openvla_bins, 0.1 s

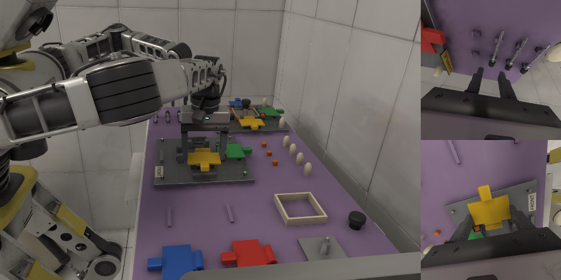R -16 36 780, -4 90 44, -100 0 -9, 79. L -114 -137 1155, -9 62 78, -99 4 -14, 34. Base. Camera 461, 3 -90 -44

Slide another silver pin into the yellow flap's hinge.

128 128 129 128 127 126 169 128 128 128 128 128 128 78 128 128 128
